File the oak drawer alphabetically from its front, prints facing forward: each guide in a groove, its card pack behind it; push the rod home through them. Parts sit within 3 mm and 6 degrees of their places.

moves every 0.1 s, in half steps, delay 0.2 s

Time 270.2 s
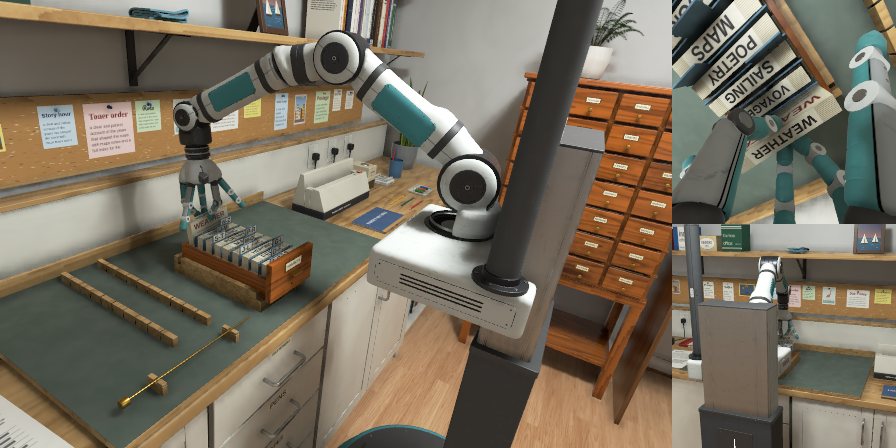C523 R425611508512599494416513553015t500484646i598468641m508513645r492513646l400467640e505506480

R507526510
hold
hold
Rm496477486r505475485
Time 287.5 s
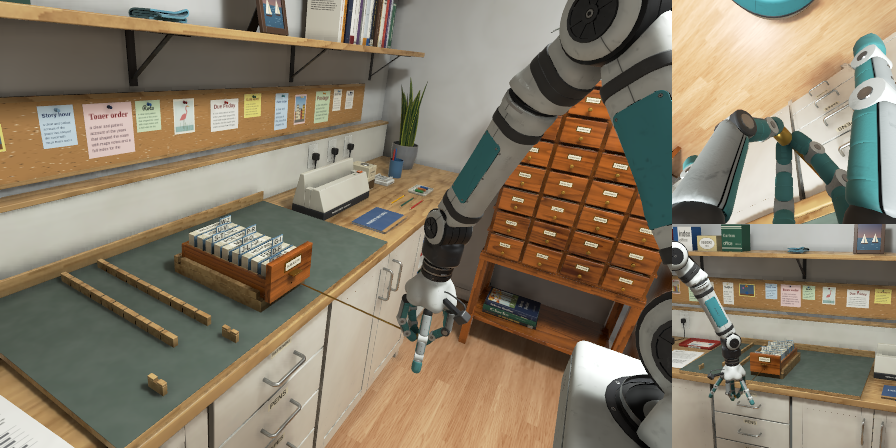C523 R557635431498600501415497553011t500485646i596469642m508511645r492511645l400468640e579485381

hold
hold
R491498505
R483498511
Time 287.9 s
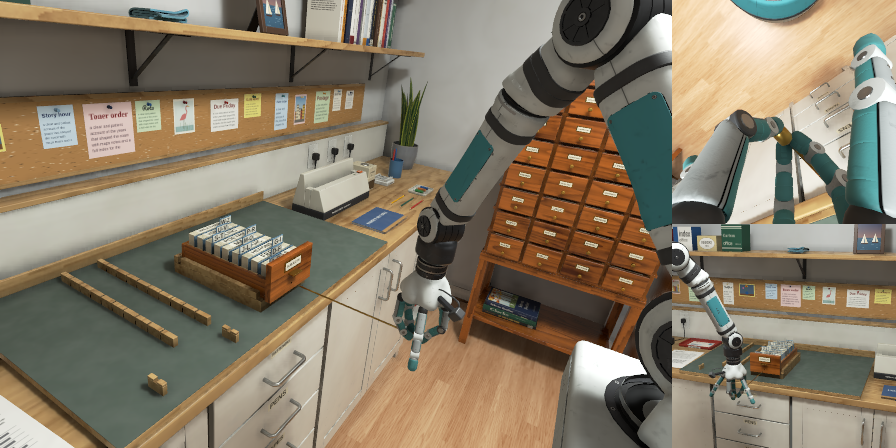C523 R556635432499600500415499553011t500486646i596469642m508511645r492511645l400468640e578486382

R481498512
R481498512
R483498511t500525483m489482486r512481485
R484498509
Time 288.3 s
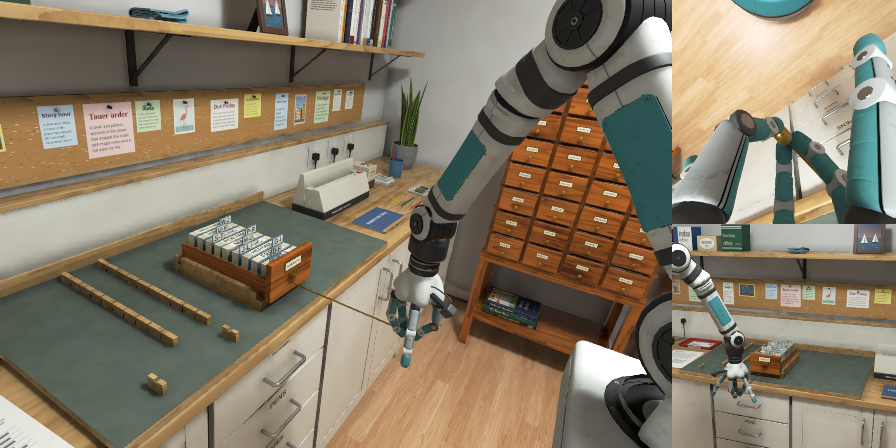C523 R552635434499600500415499553011t500486646i596469642m508511645r492511645l400468640e576487382

R491498505
hold
hold
hold
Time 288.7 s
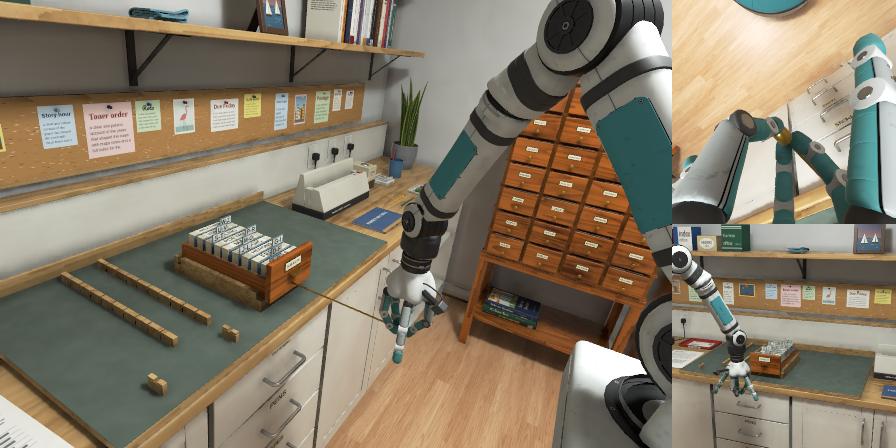C523 R549635436499600500415499553011t500485646i596469642m508511645r492511645l400468640e575489383

hold
R484498509
R466498519
R448498530
R438498537
R431498542
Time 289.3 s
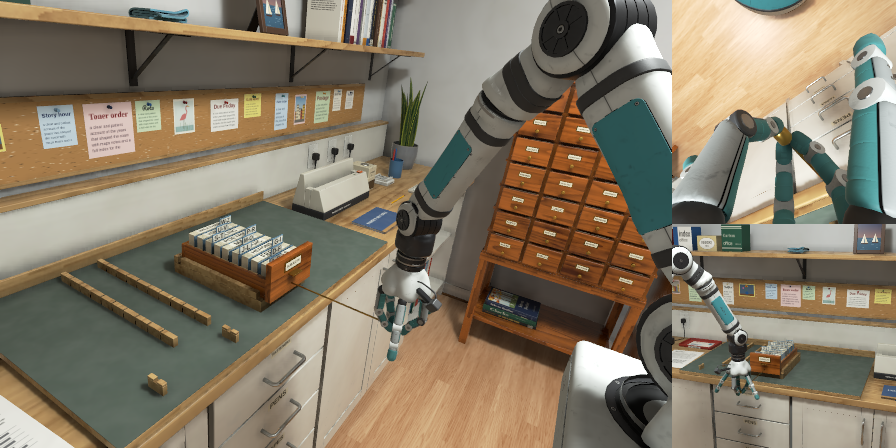C523 R546635438499600500415499553011t500485646i596469642m508511645r492511645l400468640e573490384

R431498542
R431498542
R429498542
R429498542
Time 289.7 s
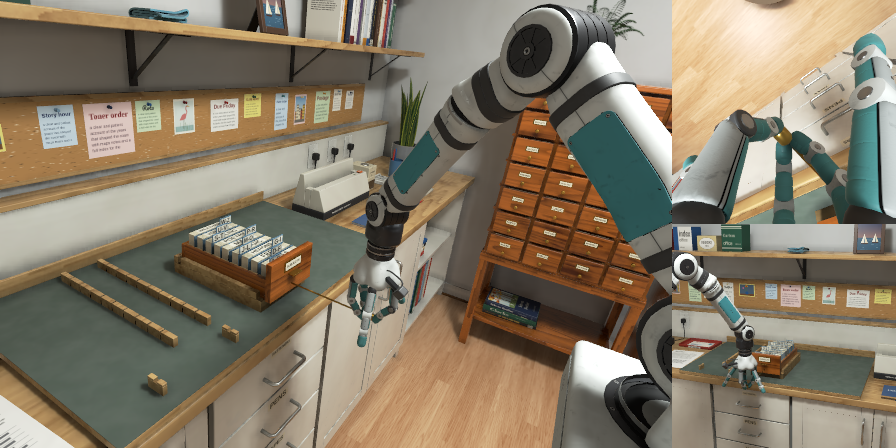C523 R531635447499600500415500553011t500485646i596469642m508511645r492511645l400468640e566497388

R429498542
R431498542
R437498540
R450498529
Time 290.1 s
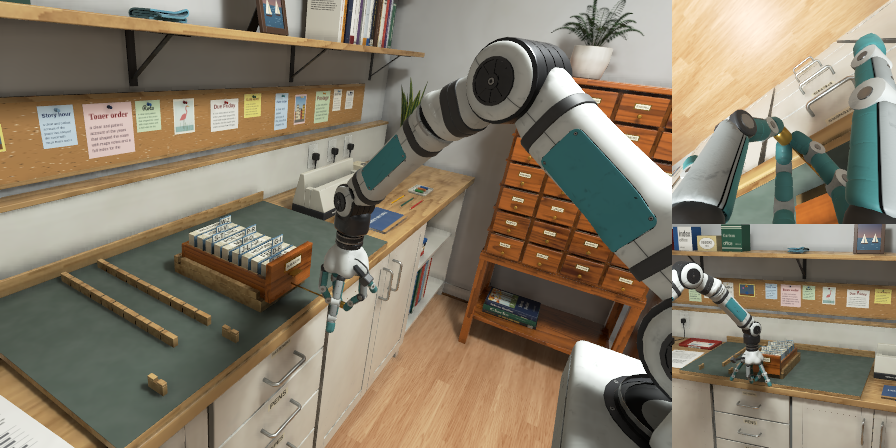C523 R513635458499600500415500553011t500485646i596469642m508511645r492511645l400468640e557509393

R466496520
R482496510t500526482m490482486r511481485
hold
hold
